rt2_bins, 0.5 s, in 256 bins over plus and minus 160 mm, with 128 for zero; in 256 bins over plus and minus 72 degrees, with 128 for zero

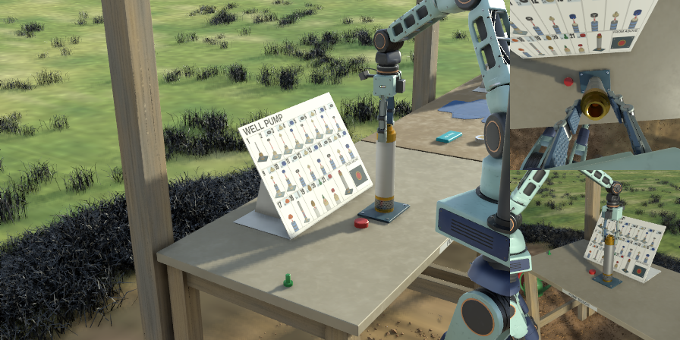R 545 -73 1065, 0 0 -100, 54 -84 0, 58. Base. Camera -872 1195 1656, 81 -46 -35, -51 -86 -4

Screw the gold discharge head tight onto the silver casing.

0 128 128 128 127 128 23 166 128 128 128
